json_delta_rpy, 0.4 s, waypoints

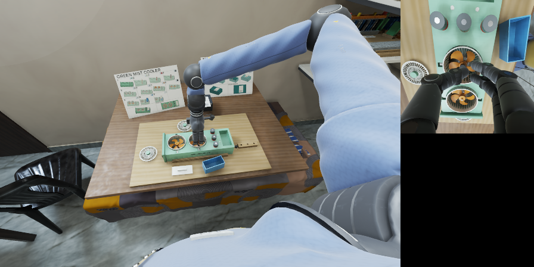R 633 -171 928, 0 0 -100, -98 18 0, 3, tips 0 -8 173, 15 18 177, -15 18 177. Base. Head -18 50. Camera 131 -29 1587, 61 -19 -77, -30 -95 0

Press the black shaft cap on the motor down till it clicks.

{"arm": {"position": {"x": 0.3, "y": 0.3, "z": -6.3}, "rotation": {"roll": 0.4, "pitch": -0.2, "yaw": 0.0}, "grip": 0.06, "thumb": {"thumb_x": 0.0, "thumb_y": -4.7, "thumb_z": 3.3}, "index": {"index_x": 0.0, "index_y": 0.8, "index_z": 0.5}, "middle": {"middle_x": 0.0, "middle_y": 1.2, "middle_z": 0.5}}, "base": {"forward": 0.0, "left": 0.1, "turn_left": 0.0}, "head": {"pan": -0.1, "tilt": 0.0}}
